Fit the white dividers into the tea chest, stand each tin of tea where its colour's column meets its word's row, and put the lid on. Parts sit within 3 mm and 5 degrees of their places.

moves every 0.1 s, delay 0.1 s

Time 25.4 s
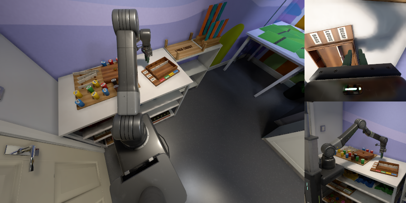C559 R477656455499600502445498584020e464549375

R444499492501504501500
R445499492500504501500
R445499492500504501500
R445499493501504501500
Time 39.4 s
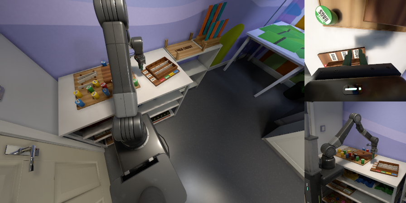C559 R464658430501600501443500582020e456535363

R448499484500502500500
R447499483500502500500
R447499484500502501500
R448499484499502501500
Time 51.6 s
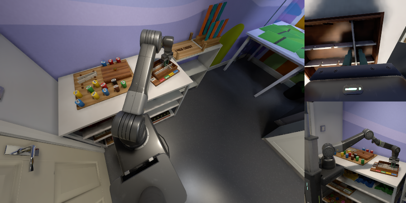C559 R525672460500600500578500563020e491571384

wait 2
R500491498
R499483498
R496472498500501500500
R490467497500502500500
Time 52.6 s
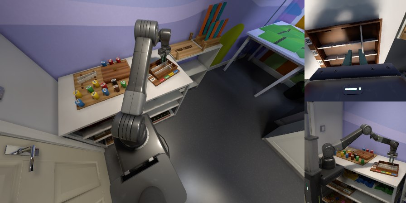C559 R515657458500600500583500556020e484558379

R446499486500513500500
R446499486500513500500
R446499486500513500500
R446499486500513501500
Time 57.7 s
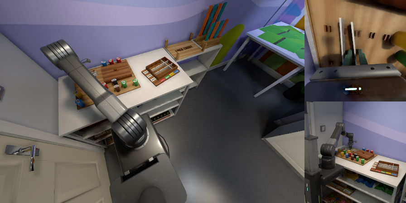C559 R345674417501600500563500422020e393569352

hold
hold
hold
hold
R501491499
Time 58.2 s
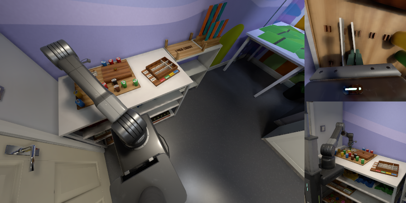C559 R345674417501600500563500422003e393569352

R503481500
R511469501500496501500
R523462504500492500500
R537465507501489500500
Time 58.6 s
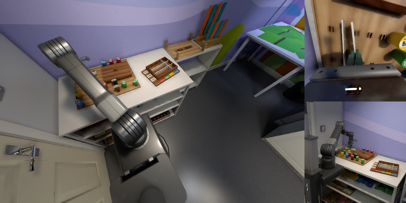C559 R346667417500600500565500424003e395564351

R548475509501487500500
R555484510500486500500
R556490510500485499500
R557495510501485499500
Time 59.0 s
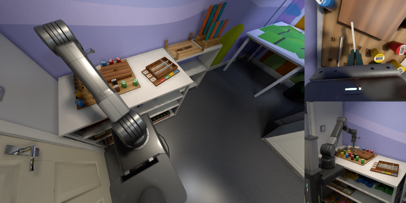C559 R365656421500600501578501437003e407550352

R557497511501486500500
R557498511501486500500
R557499511501486499500
R557500510501486499500
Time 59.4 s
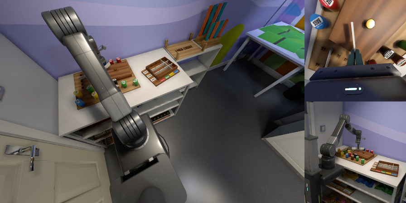C559 R389654426499600502589502455003e419542355

R557499510501486500500
R556499510501485500500
R556499510501485499500
R556499510501486499500
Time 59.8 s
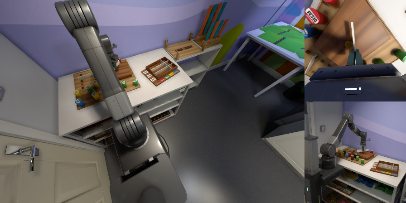C559 R413654431499600504597502476003e431538358

R556499510501486499500
R556499510501486500500
R556499510501486500500
R556499510501486499500
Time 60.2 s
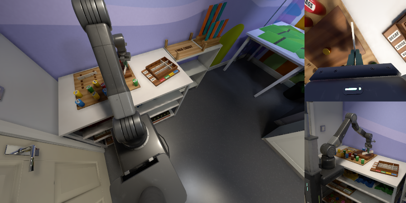C559 R437654436498600505600502497003e444536362

R556499510501485499500
R556499510501485499500
R556499510501486500500
R555499510501486500500
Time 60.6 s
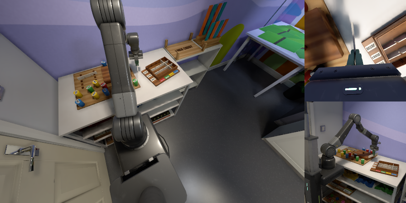C559 R461654441498600506598501519003e456537365

R555499510501486499500
R555499510501485499500
R556499510501485499500
R556499510501486500500
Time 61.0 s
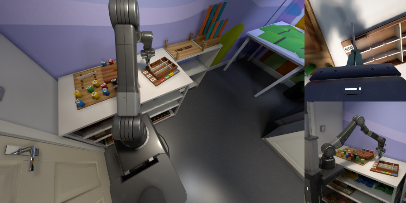C559 R485654446496600506592501539003e469541369

R554499509501486500500
R548504508501487499500
R539507507501489499500
R523510504
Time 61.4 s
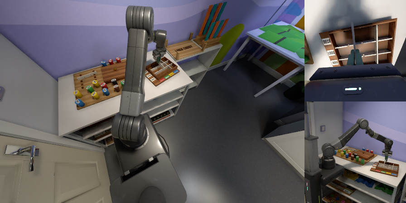C559 R507655450495600506582500557003e482547373

R510510501501497500500
R502506499
hold
hold
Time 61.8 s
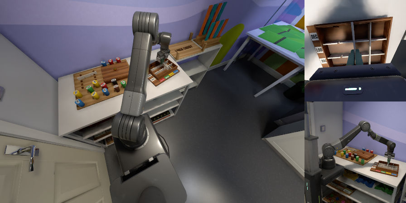C559 R514659452495600507578500563003e486551375

R499499499
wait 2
R498499498
R497499498
hold
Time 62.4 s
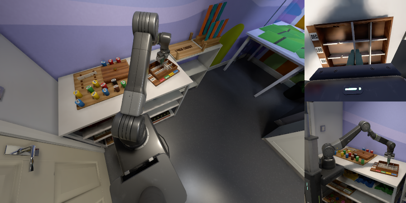C559 R514659452495600507578500562003e485551375

hold
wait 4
R499505499
R499510500
R500509499
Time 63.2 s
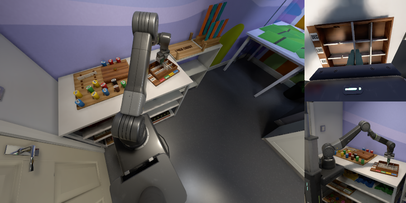C559 R513661452495600507578500562003e485553376

R501504497500500499500
R501505497498500498500
R500508498496500497500
R499511500496500497500
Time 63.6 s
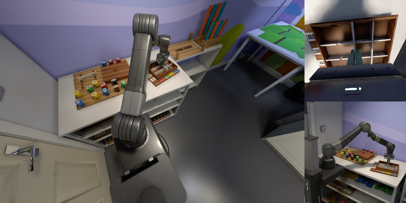C559 R514664451497600505578500563003e485555378

R499513500497500497500
R500512499
R500511498
R500507498
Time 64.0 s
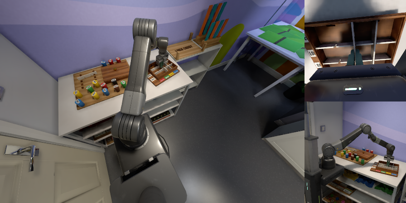C559 R514670451500600501578500563003e484559380

R500504499
R499502499
R499500499
hold
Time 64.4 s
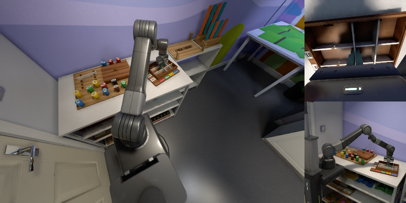C559 R514672451500600501578499563003e484560380

hold
R500500499500500500517
hold
hold
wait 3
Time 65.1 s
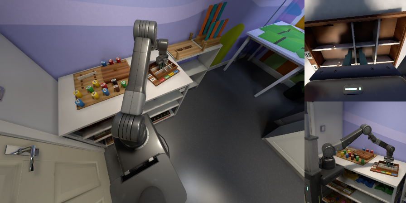C559 R514672451500600501578500563020e484560380

hold
hold
hold
hold
R499491499
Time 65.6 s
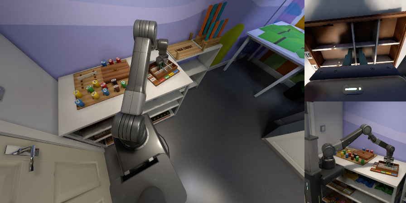C559 R514672451500600501578500563020e484560380

R499482498
R496472498
R490466497500499500500
R473471495500494500500
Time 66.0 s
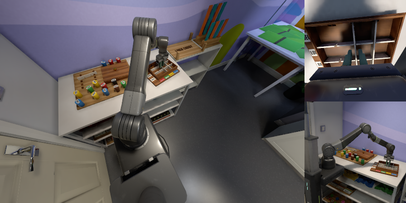C559 R513666451500600501578500562020e484556378

R457480493499490500500
R447490492500488500500
R445495491500487500500
R445498490500487500500
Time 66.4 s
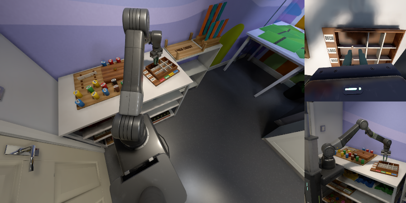C559 R497657449500600501570500572020e475547374

R445499491500487500500
R445500491500487500500
R444499491500487500500
R444499491500487500500
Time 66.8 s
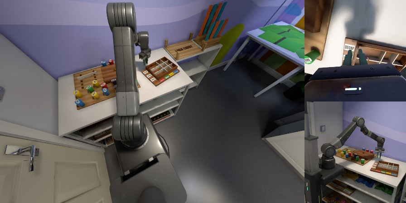C559 R474657445500600501554499584020e462543371

R445499491500487500500
R445499491500487501500
R445499491500487501500
R445499491500487500500
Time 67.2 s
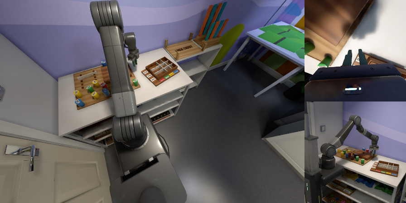C559 R450657442500600501537499593020e450541368

R445499491500487500500
R445499491500487500500
R445499491500487500500
R445499491500487501500
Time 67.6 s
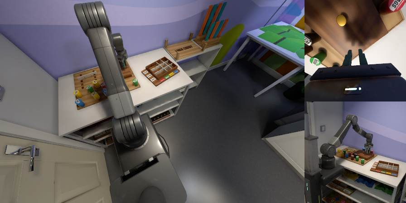C559 R427657438500600500518500598020e437542365

R445500491500487501500
R445500492500487500500
R445499491500487500500
R445499491500487500500
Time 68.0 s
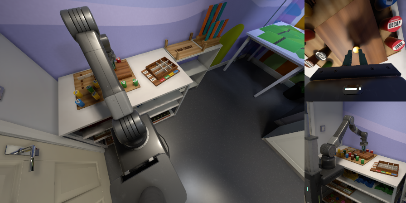C559 R403657435500600500499500600020e425545362

R446499491500487500500
R446499492500487501500
R446500492500487501500
R446499492500487500500
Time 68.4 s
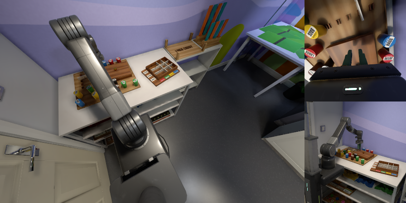C559 R379657431500600500479500598020e413551358

R446500491500487500500
R446501491500487501500
R448505492500488501500
R456511493500489500500
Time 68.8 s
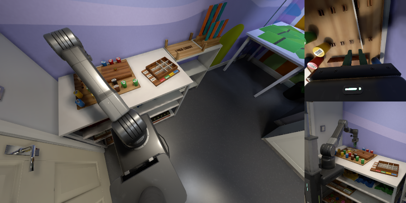C559 R356657427500600500460500592020e401561356

R467517494500490500500
R482517497500494501500
R494513499
R500506500
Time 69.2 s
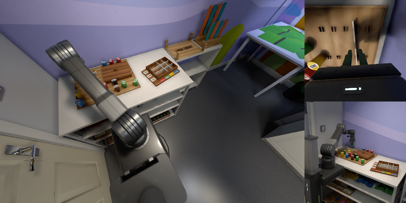C559 R341663425501600500448500586020e393574355

hold
R501499499
hold
R502500499
R502508500
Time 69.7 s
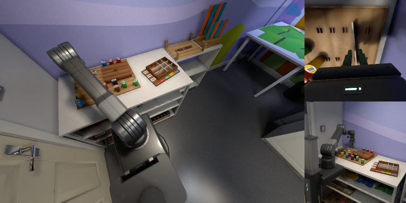C559 R340665425500600500448500586020e393575355

R503517499
R503520499500501500500
R502515499
R501508500
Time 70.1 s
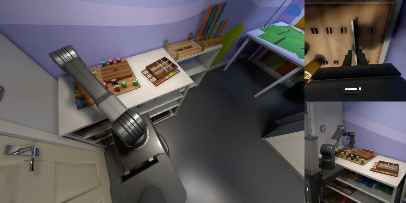C559 R341673425500600500449500586020e392578356

hold
hold
R501499499500500500480
hold
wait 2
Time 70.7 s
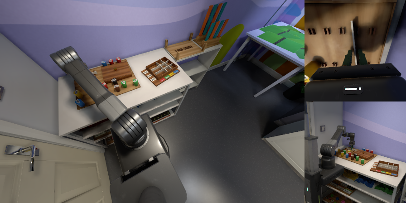C559 R341674425500600500449500586020e392579356

hold
hold
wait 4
R503498500
R504498500
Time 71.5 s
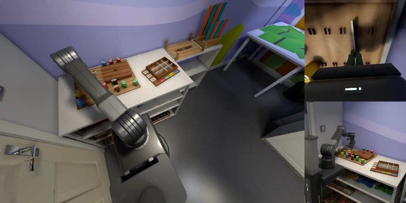C559 R340674425500600500449500586003e392579356

hold
hold
R502492499
R503483499
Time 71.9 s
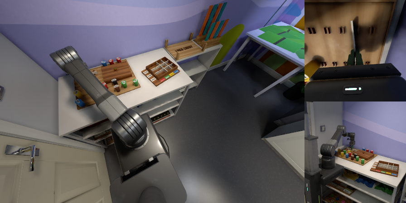C559 R341673425500600500449500586003e392578356

R510469500500503500500
R520463501500507500500
R534465502500510501500
R545473503500512501500
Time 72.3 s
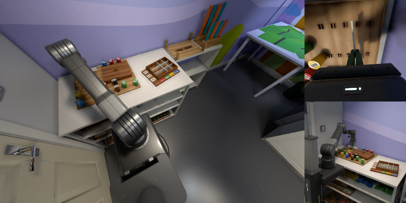C559 R347661426500600500455500589003e396569355

R551481504500513501500
R554488505500513500500
R555493505500513500500
R555496505500514500500
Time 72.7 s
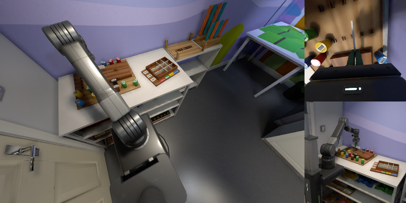C559 R368654428498600500473499596003e407553356

R555498504500514501500
R555499504500513501500
R555499504500513500500
R555499505500513500500
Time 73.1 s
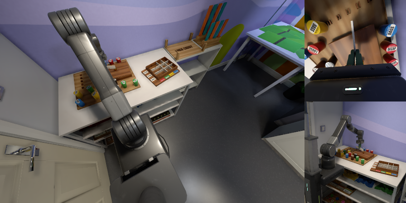C559 R391654430497600501493499600003e420544357

R555499505500513500500
R555499504501513500500
R555499504501514501500
R555499504500514501500
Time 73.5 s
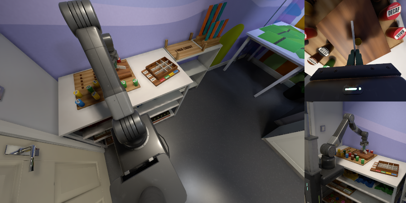C559 R415654433497600502512498599003e431539359

R555499504500513500500
R554499505500513500500
R554499505500513500500
R554499504500513501500
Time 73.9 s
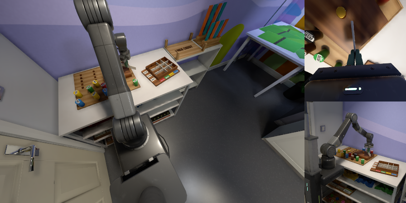C559 R441653436496600503535499594003e447536362

R554499504500513501500
R555499504500513500500
R554500504500514500500
R554500504501514500500
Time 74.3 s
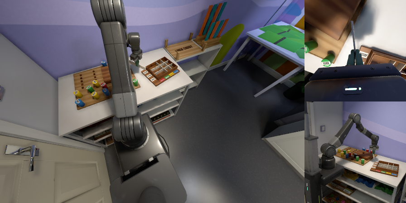C559 R462653438495600503550499586003e456535364

R554499504501513500500
R554498504500513500500
R554499505500513501500
R552501504500513501500
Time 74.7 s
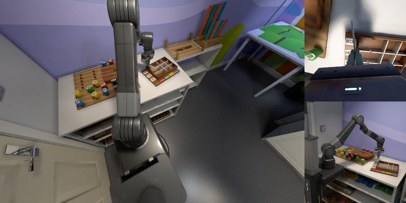C559 R485653440495600505567500575003e468537366

R545505503500512500500
R536509502501510500500
R521511501
R508510500500502500500
